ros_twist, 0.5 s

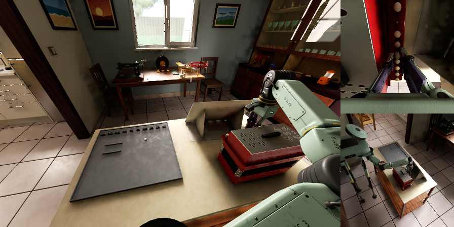R 616 -480 179, 0 0 -100, 100 5 0, 13. Base. Camera 243 -12 571, 81 -11 -58, -13 -99 0

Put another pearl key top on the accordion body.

twist: {linear: {x: 0.000, y: 0.000, z: -0.014}, angular: {x: 0.00, y: 0.00, z: 0.00}}
gripper: {position: 0.009}
cmd_vel: {linear: {x: 0.000, y: 0.000}, angular: {z: 0.000}}
